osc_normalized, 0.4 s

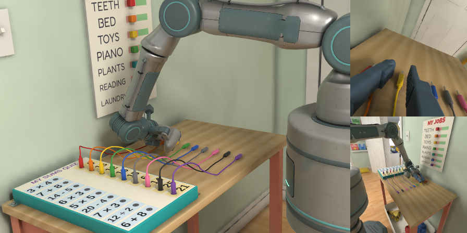R 529 -344 37, -39 -83 -39, -92 39 9, 28. Base. Camera 187 1064 535, 23 -93 -29, -97 -22 -5

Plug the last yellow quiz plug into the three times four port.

[-0.001, -0.017, -0.074, 0.001, 0.003, -0.013, 0.63, 0.000, 0.000, 0.000]
